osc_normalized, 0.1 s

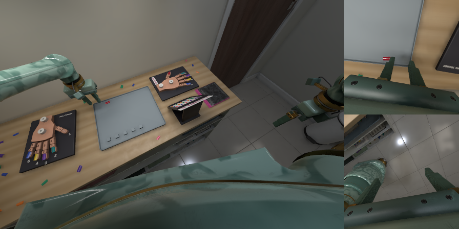R 237 -523 132, 0 0 -100, 0 -100 0, 110. L 562 308 65, 0 0 -100, -12 99 0, 34. Base. Camera 134 -14 548, 48 -10 -87, -21 -98 0

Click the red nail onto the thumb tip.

[0.002, 0.000, -0.001, 0.000, 0.000, 0.000, -1.00, 0.043, -0.058, -0.034, 0.000, -0.004, 0.099, 0.38, 0.000, 0.000, 0.000]
